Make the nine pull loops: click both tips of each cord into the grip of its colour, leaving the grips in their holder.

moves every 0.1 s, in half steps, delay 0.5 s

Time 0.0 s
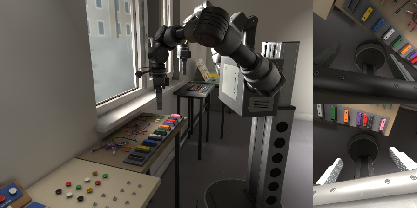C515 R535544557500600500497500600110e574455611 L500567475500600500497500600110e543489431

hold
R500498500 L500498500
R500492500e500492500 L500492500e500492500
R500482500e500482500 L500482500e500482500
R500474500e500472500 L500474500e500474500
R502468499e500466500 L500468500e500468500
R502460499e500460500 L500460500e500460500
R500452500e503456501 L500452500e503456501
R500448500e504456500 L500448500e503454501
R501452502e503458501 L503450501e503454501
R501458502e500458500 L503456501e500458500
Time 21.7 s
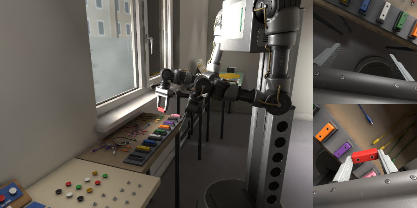C515 R504600564487599496432494573059e582560592 L528596482461592507517500598110e624563465

R499500498 B500500574
B500500577
B500500580
B500500580
B500500581
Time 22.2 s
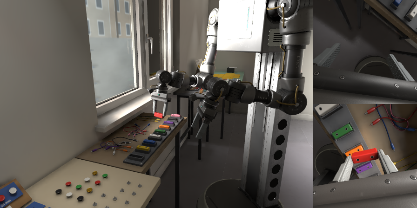C515 R500600534488599493417494556059e569560580 L543596460461592498494500600110e640563466

B500500580
B500500576
B500500573
B500500569
B500500563
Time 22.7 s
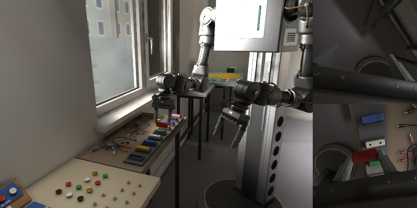C515 R506600495491599490404494528059e558560560 L569596438463592486465500594110e660563473

B500500556
B500500550
R499500503 B500500542
L498500501 B500500533
B500500525
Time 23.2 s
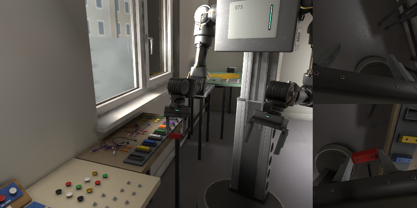C515 R520600463494599488400494501059e553560540 L597596425468592477441500580110e675563483

B500500516
R499498503 L498498501
B506500501
R498500501 B517500499
L498502496 B531500499
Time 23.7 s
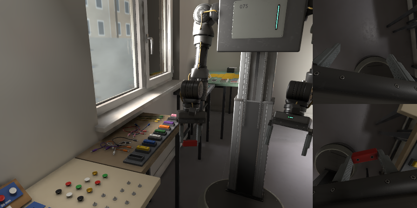C515 R532600448496599487401494486059e553560529 L613596422472592472429500571110e682563491

B543500499
B552500500
L498504496502500499500 B558500500
L500500500 B561500500
B561500500
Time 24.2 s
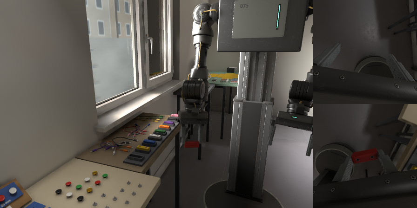C515 R530600442496599486401494485059e550560522 L611595416472592471428500570110e679563485

B559500500
B553500499
B545500499
B534500500
B521500500
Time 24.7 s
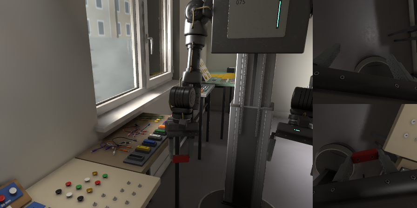C515 R514600413496599487401494485059e535560494 L596596387472592472428500570110e664563457

B508500499
B501500493
B499500480
R499500503500502500500 L498500501 B499500465
R496502500 L495502498 B500500452
